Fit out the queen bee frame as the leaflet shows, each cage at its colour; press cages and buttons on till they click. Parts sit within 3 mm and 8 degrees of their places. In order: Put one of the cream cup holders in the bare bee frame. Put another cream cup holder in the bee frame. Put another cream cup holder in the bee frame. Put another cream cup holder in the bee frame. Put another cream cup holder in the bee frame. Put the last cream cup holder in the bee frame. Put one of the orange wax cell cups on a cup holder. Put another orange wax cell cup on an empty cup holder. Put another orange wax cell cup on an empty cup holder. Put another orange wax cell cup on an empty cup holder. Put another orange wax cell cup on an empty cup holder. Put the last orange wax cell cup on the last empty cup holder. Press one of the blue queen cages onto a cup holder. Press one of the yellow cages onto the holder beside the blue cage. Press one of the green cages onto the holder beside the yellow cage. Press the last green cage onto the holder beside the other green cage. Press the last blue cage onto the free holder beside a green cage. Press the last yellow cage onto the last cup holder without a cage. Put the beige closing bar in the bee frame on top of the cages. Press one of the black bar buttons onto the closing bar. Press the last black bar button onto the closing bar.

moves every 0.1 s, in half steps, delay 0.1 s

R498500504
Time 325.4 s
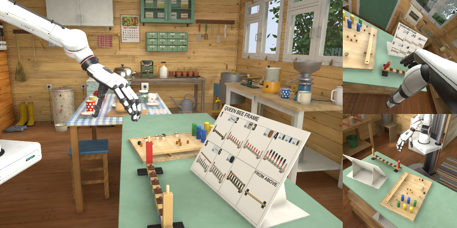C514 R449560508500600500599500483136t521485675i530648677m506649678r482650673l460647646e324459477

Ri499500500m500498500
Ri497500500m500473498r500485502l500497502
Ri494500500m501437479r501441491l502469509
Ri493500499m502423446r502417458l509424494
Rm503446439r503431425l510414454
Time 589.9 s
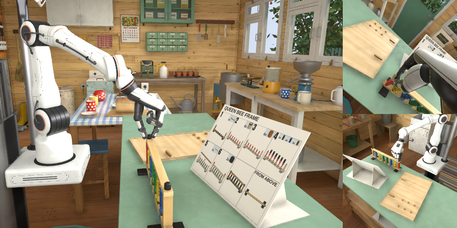C514 R480581514499600500594501534002t522549676i523582678m509564589r486561580l469559572e364487546

R498496501
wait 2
Rt501509497i501492497
Rt499500500i500499500
Rt500499500i500501500
Rt500499500i500502500
Rt500499500i500502500
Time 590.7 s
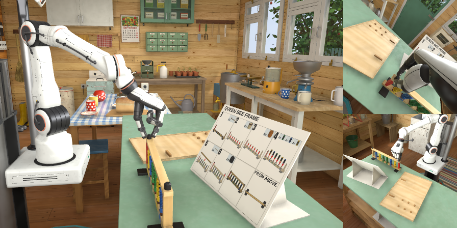C514 R480581514499600500594501534006t522547677i523585678m509564590r486561580l469559572e364487546

R497498502500502500500t500498500i500503500
R497488502t500493500i499507500m500498504r500499502l501498504
R495472503500500500500m500499505r500497509l500498504
R491454501t500496500m499498510r500499507l501498508
R483440499i499501500m499500507r500499504l501499506
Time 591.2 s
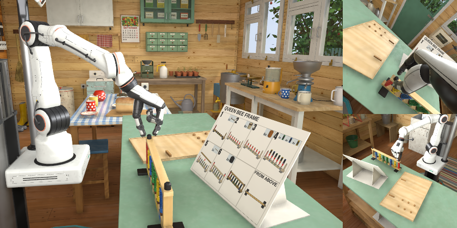C514 R480576514499600500594501534015t522541677i522591678m509563594r486558585l469557576e362487547

R477426498i499500500m500500504r500500503
R473424498m500500503l500500502
R476430499500500500500m500500503r500500503l500500503
R480444498m500500503r500500503
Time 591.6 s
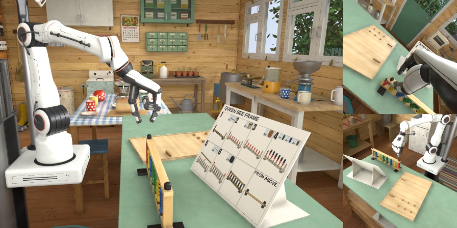C514 R475561513500600500594500533015t522540677i522592678m509562601r486558589l469556582e356488551

R486462500m500500503r500500503
R490474499m500500503r500499502l501499501
Rr500499502
R497496502m500500502
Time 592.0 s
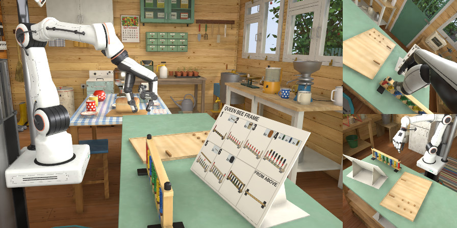C514 R473553512500600500594500534015t522540677i522592678m509561604r486558593l470556584e355489552

hold
hold
hold
hold
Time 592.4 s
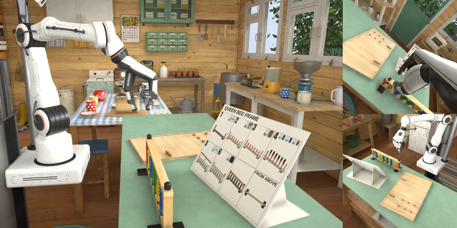C514 R473553513499600500594501534015t522540677i522592678m509561605r486557594l470555585e355488552

hold
hold
hold
hold
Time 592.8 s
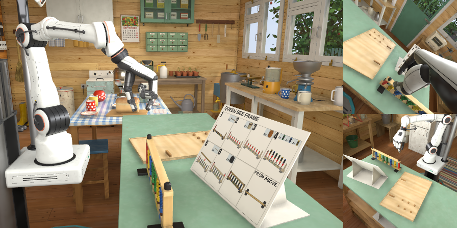C514 R473553513499600500594501534015t522540677i522592678m509561606r486557594l470555585e355488552

hold
hold
hold
hold
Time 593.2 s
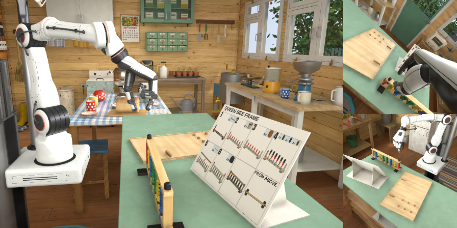C514 R473553513499600500594501534015t522540677i522592678m509561606r486557594l470555585e355488552

done
